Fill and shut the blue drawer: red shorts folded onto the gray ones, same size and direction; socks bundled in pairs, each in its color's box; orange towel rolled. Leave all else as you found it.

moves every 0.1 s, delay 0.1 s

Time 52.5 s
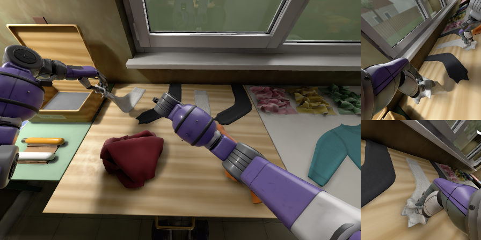C553 R506623337502600502576497565000t516536625i522548625m508547625r487547622e544589272 L413587355513598514431519430000t517457621i519441625m504444625r488449622e395566264 E500553

R497500488499498500500e505503497 L512469506504497496500
R497500488500498500500 L512470506504498496500
R497500488500498500500 L512472505504498496500t502479490
R497500488500498500500 L512471506504497496500
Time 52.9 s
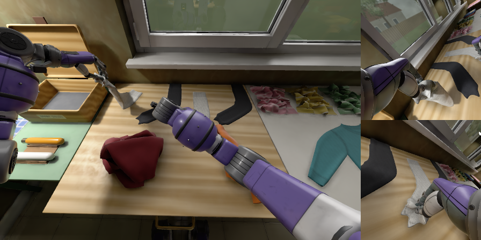C553 R505623331502600502574498568000t516536625i522548625m508547625r487547622e546590270 L418574358518596520435527429000t517457621i519441625m504444625r488449622e395564266 E500553

R497500488500498500500 L512471506504497497500i500520492
R496500488500498500500 L513470506504497497500
R495501488500497500500e493511485 L513471505504497497500t502479490i501520492
R496501487e487516476 L513471506504496497500
